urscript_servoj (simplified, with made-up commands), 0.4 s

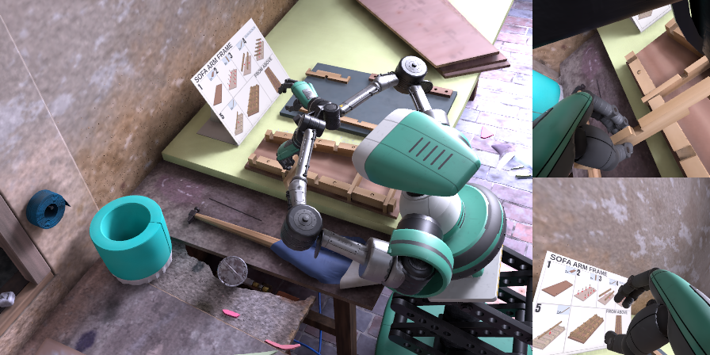R joints 148 63 -107 127 24 -98 103, 628 -300 281, 70 -32 -64, 42 -55 72, 40, tips 15 19 124, 24 75 126, 7 74 125, -10 40 66, -21 39 60. L joints 132 8 -84 89 81 -91 76, 537 -109 171, -16 0 -99, -98 9 15, 7, tips 14 -35 125, 23 -57 126, 6 -58 125, -10 -43 56, -22 -42 51. Torso joints 61. Base. Camera 42 1073 1445, 32 -62 -71, -93 -34 -12
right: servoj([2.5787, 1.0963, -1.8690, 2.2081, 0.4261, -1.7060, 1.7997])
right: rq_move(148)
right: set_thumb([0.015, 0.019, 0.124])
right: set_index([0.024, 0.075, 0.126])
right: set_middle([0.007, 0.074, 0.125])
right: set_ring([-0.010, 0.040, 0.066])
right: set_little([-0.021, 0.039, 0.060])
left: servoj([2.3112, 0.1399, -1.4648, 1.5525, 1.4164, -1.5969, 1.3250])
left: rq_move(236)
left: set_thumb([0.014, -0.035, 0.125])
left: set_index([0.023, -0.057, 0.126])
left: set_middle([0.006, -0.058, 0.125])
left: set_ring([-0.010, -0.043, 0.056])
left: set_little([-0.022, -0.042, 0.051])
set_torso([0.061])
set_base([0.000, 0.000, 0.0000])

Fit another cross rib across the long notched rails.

right: servoj([2.5483, 1.1954, -1.8470, 2.0089, 0.5422, -1.6572, 1.7440])
right: rq_move(149)
right: set_little([-0.021, 0.040, 0.059])
left: servoj([2.3268, -0.0886, -1.5138, 1.5578, 1.2812, -1.5699, 1.5702])
left: rq_move(255)
left: set_thumb([0.016, -0.051, 0.119])
left: set_index([0.022, -0.049, 0.123])
left: set_middle([0.005, -0.050, 0.122])
set_torso([0.062])
